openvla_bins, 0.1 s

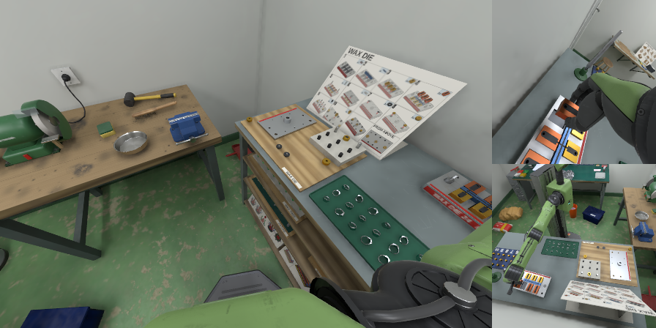R 761 90 391, -2 59 80, 44 73 -53, 29, tips 15 24 124, 23 68 125, 6 68 126, -10 43 56. Base. Camera 485, 0 -64 -77

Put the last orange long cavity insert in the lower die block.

128 132 133 128 128 128 37 128 128 128 128 128 128 128 128 128 128 128 128 128 128 128
